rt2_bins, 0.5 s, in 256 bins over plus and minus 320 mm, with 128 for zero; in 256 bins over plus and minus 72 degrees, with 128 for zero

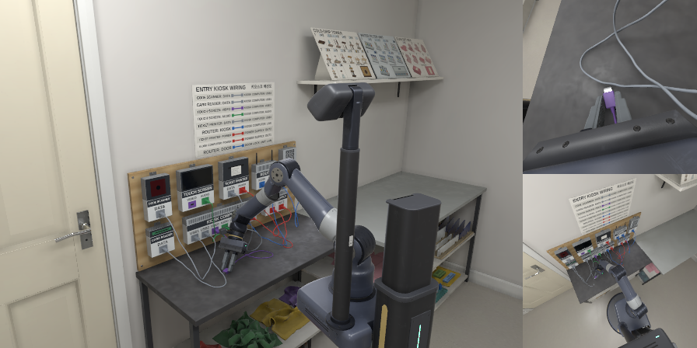R 488 298 18, -33 47 -82, 81 59 1, 20. Base. Camera -827 844 820, 85 -46 -27, -48 -88 0

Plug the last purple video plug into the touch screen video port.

0 128 127 141 128 128 121 255 128 128 128
